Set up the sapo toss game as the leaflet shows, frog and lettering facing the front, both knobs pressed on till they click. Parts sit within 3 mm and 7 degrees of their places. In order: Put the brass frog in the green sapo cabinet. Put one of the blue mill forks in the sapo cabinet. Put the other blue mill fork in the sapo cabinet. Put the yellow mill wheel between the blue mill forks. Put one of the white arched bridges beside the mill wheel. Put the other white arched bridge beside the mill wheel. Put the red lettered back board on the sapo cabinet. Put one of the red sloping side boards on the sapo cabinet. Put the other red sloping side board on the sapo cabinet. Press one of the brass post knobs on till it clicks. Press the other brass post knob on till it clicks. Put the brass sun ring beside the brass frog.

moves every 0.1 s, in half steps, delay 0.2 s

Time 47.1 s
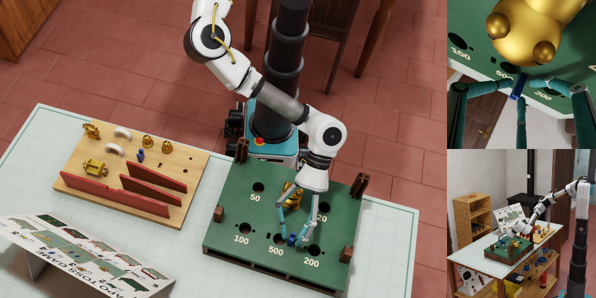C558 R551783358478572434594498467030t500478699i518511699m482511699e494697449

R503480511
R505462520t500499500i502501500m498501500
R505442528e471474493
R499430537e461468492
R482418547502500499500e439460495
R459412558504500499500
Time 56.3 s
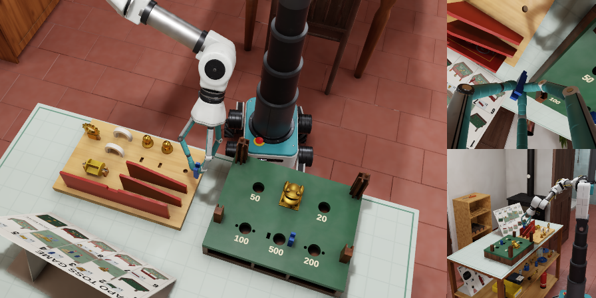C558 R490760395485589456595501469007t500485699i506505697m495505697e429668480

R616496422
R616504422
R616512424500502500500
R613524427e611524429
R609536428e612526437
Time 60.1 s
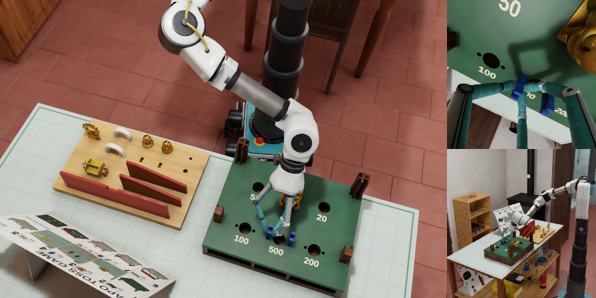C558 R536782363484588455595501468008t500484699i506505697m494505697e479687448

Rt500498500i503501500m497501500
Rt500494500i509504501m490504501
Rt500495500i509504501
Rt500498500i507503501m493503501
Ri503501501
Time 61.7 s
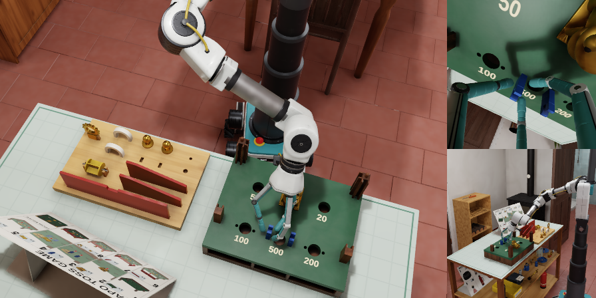C558 R536783363484588455595501468031t500478700i519511699m481511700e479687448

R487432528501496504500t500487500i512507500m488507500
R462426538500490506500t500488500i511506500m489506500
R433428547501480511500
R405440557502472517500e392446537
R388456561503464521500e385446550
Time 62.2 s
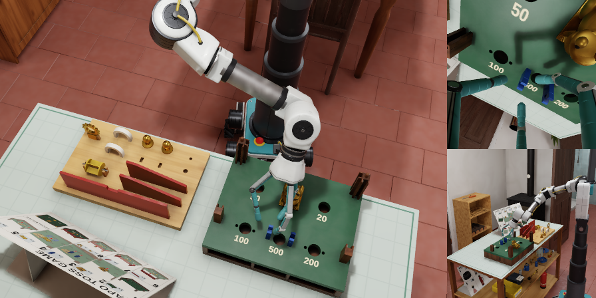C558 R534773367484588455595502470057t500465700i530517699m470517700e473681448

R379470563502460523500e384448560
R375480564502458525500
R373488563504458526500
R371490563504460526500
R372496561504460526500
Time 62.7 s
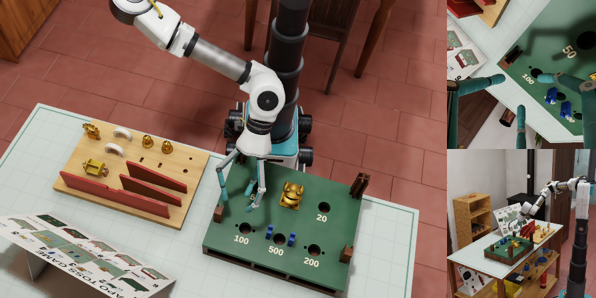C558 R512764378483586452599515493063t500462700i533518699m467518700e451671457

R372498561504460526500e410464595
R372500561501460527500e418466599
R372504561501460527500
R372506561503460528500
R372508559503460528500e435486620
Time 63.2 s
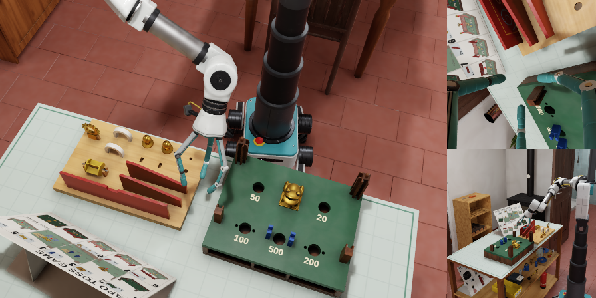C558 R486763390482584448592532521063t500462700i533518699m467518700e431664475

R372510559503460528500e442490624
R372514559503460530500e452492620
R371516556503460530500e460496620
R371518556503460530500
R371520556503460530500
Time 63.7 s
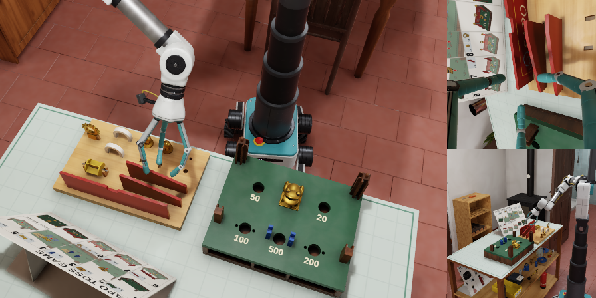C558 R459765401481581445575548546063t500462700i533518699m467518700e419661498

R371524556503460530500
R373530555503462530500
R374536551503462530500
R382548545503466528500
R392556537502470525500
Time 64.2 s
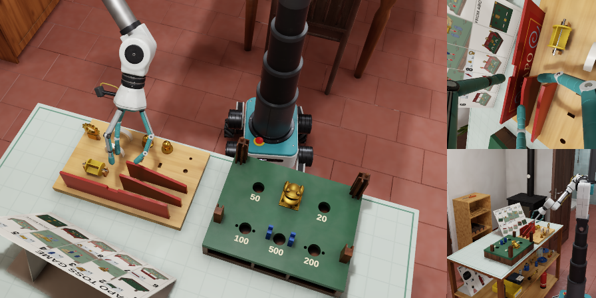C558 R433770411481579441548560564063t500462700i533518699m467518700e413659518

R417556529501478519500
R439548520501486513500
R466530512
hold
hold
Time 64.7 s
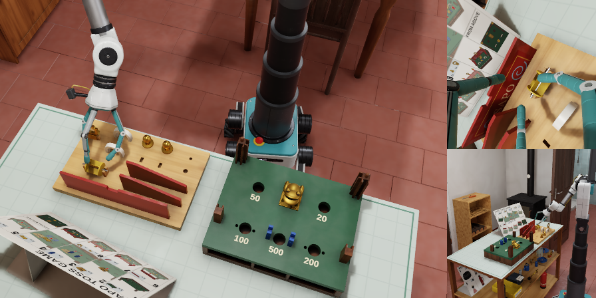C558 R412781418480576439525564572063t500462700i533518699m467518700e413659523

hold
hold
R504496501
hold
hold
R506494500
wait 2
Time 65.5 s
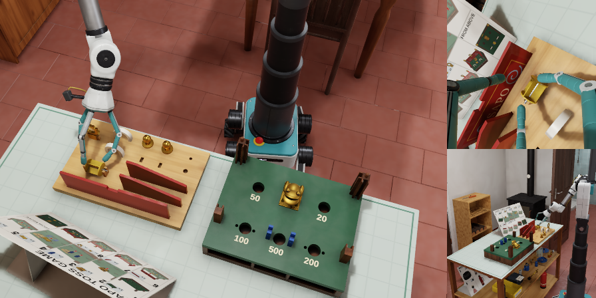C558 R410783418480576439524565573063t500462700i533518699m467518700e413660523

hold
hold
R500508494500498500500
R499520489t500503500i497499500m503499500
R496530484502498500500t500505500i496498500m505498500
R496532484t500505500i496498500
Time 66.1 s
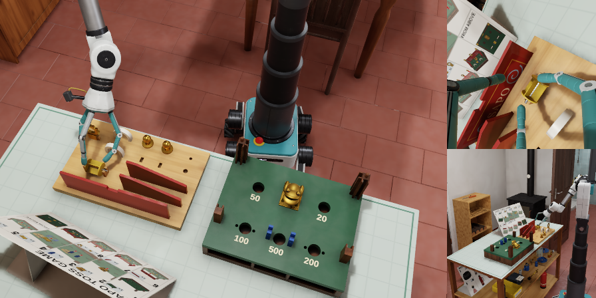C558 R410783418480576439524565573063t500462700i533518699m467518700e413660522

R499522487t500505500i496498500m505497500
Rt500505500i496498500m504497500
R502500499t500502499i497499499m503499499
Rt500504498i492496498m508497498
Rt500508497i487493496m513494496
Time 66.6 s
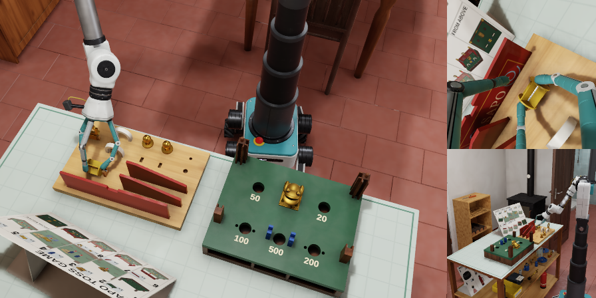C558 R409789415480577439523564573049t500471700i528515700m473515700e414664518

Rt500510498i484492496m516492496
hold
Rt500502500
Rt500491503i497504501m502504501
Rm502505501
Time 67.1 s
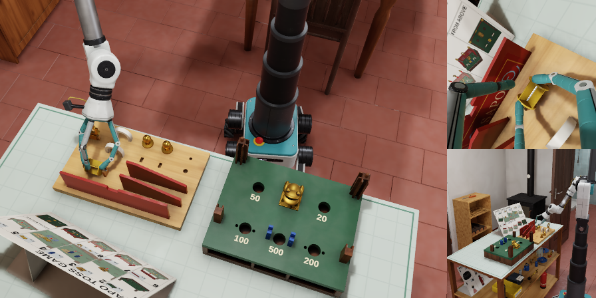C558 R409789415480577439523564573038t500481696i527511698m474510699e414664517

Ri496504501m503505501
hold
Ri495501500m505502500
Ri494500499m505501499
R504494501m506500499
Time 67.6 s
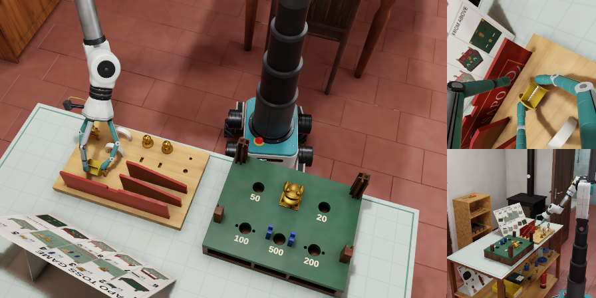C558 R409789415480577439523564573048t500472699i527516700m473516700e414664517

R504484501i493499499
R504474501m507499499
R502464500i492498499
R502458500m508498498
R502456500i492498498
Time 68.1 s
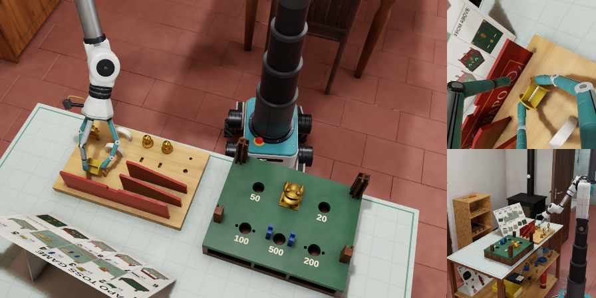C558 R409787415480577439523564573048t500472699i527516700m473516700e414663518

R502460500i491497498m509497498
R504472501m509497498
Ri490497498
Ri490497497m510497497
hold
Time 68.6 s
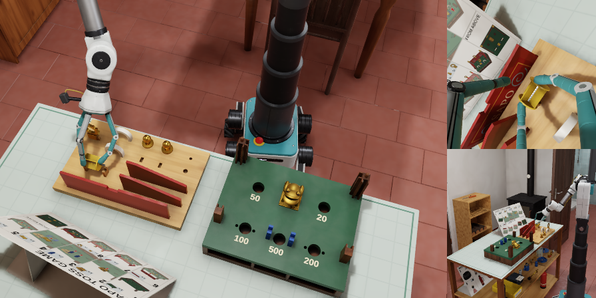C558 R409781415480577439523564573047t500472699i527515700m473516700e413660522

Ri489498497m511497497
hold
R509482498m512497498
R518464494i488498498
R539440485
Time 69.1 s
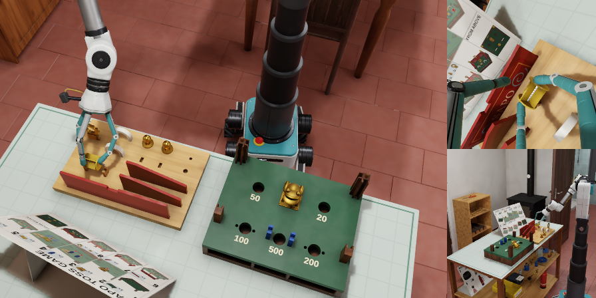C558 R409780415480577439523564573046t500472699i526514700m473514699e413659522

R559422478m513497498
R582418469i487498497
R598424461m514497497
R612434456i486498497
R621444452500500500500
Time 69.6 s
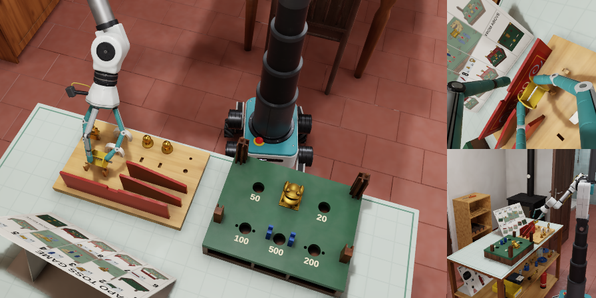C558 R419768411480577439523564573046t500472699i527514700m474514700e413657524

R626452451i485498497
R628458449m515497497e514506421
R628462447
R628466447i484498497
R628472447500502500500m516497496
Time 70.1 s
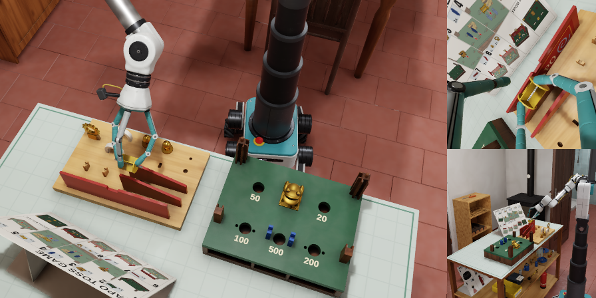C558 R443758401481577439523564573046t500472699i527514700m474514700e414658514

R628474447
R631478446i483497496
R633480447m517498496
R632484448e560512391
R630486448i482496496e568512393
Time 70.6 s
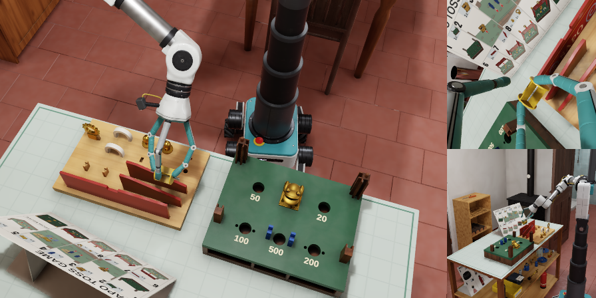C558 R468754390480577439524564573046t500472699i527515700m474514700e421661492

R630488448e573510397
R631490446i481496496m518497496e580514400
R633494447e588516404
R633496447498502500500i481496495e593516410
R632502448
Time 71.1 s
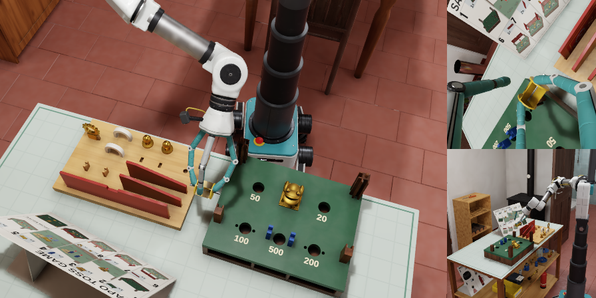C558 R494752378480577439524564573046t500472699i526515700m474514700e435663470

R632504448i480496495m519497495
R630508448
R630514448i480496495
R624528450i479496495m520497495
R614540454
